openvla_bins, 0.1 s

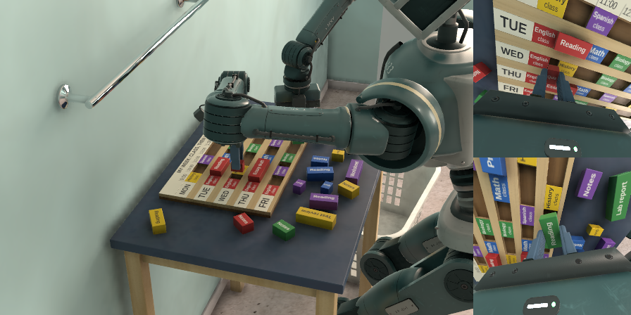R 156 -72 1846, 4 85 52, 100 -7 3, 29. L 2 10 1736, 4 85 52, 25 -52 82, 20. Base. Camera 983, -3 -85 -52

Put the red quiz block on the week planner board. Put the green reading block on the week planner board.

127 131 130 128 145 138 39 127 130 130 128 131 129 27 128 128 128
